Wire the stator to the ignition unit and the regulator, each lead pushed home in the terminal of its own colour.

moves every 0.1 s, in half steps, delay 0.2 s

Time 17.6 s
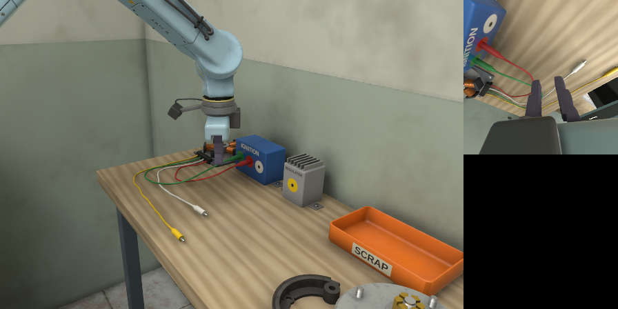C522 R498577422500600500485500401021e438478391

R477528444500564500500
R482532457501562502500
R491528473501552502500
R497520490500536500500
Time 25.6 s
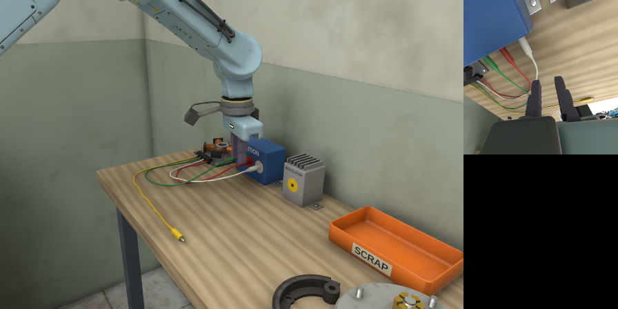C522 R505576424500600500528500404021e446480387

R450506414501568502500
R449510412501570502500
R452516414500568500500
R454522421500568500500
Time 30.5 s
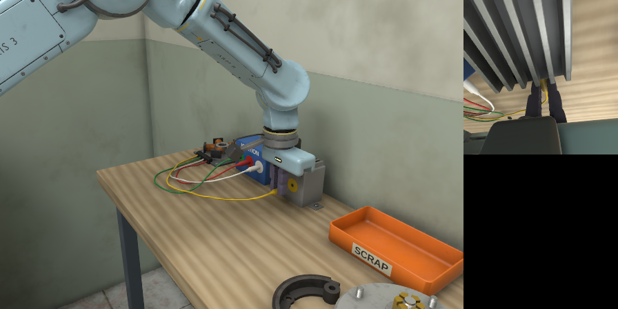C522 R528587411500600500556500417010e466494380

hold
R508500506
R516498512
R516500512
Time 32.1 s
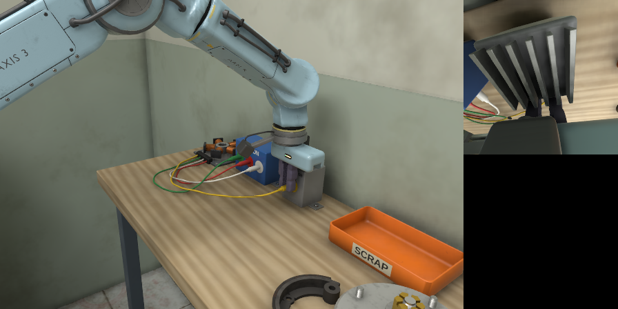C522 R533587415500600500557500418010e469499381

hold
R498500499500500500511
hold
hold
hold
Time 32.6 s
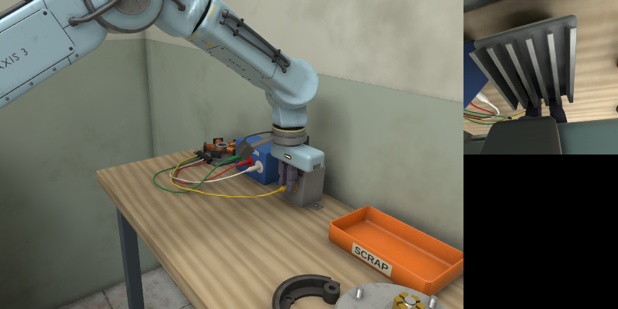C522 R532587415501600500557500418017e468498381

R498488501
R495470503
R485444504
R470424498
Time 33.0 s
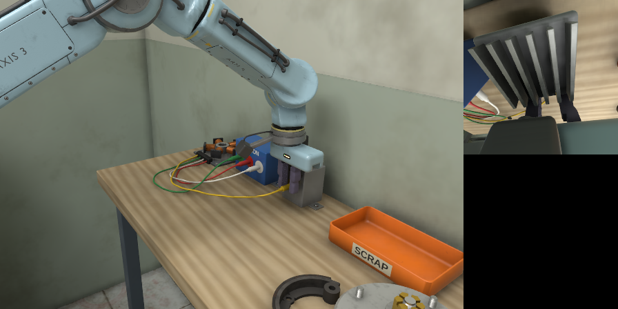C522 R532585415500600500557500418021e467497381

R458416484
R447422473
R443434466
R445446465
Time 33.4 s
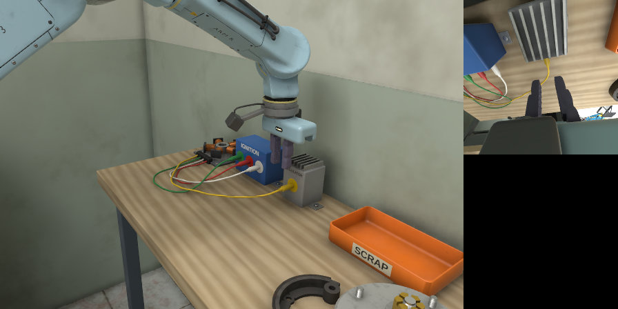C522 R525569413501600500557500418021e458483377

R455460471
R472476481
R485488490
hold
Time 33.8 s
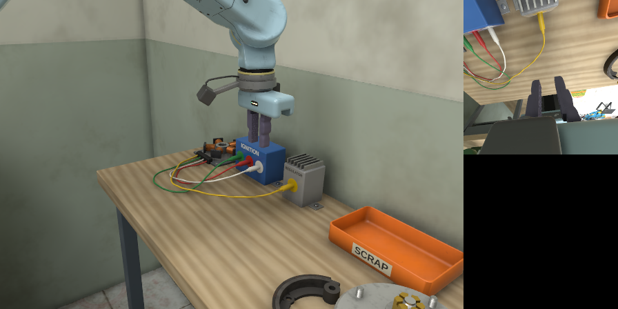C522 R514559407501600500557500418021e449472371

hold
hold
hold
hold
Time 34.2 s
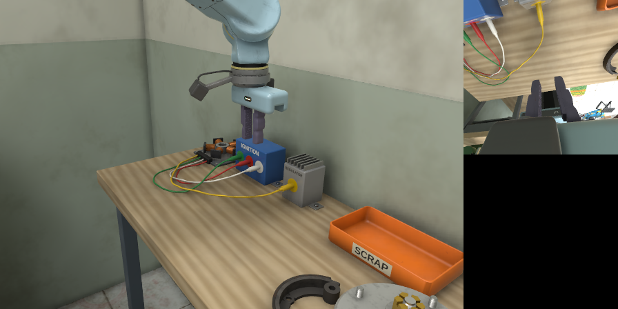C522 R513558406501600500557500418021e448472371

hold
hold
hold
hold
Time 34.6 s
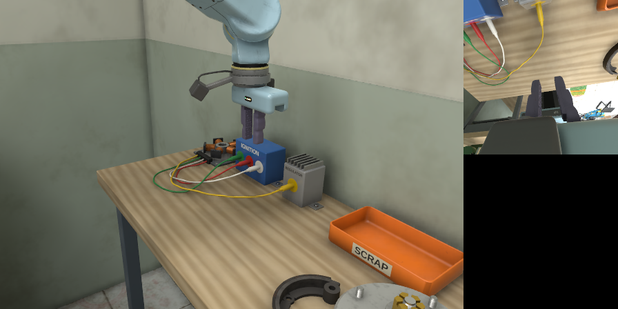C522 R513558406501600500557500418021e448472371

hold
hold
hold
hold
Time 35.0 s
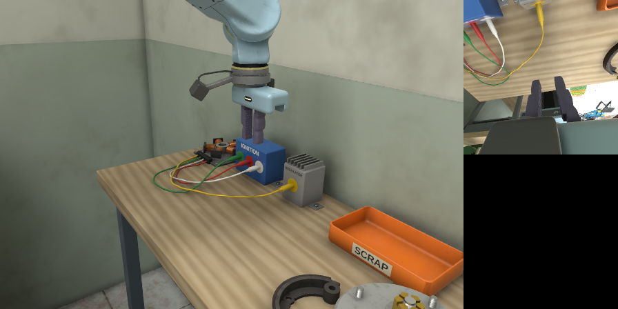C522 R513558406501600500557500418021e448472371

done
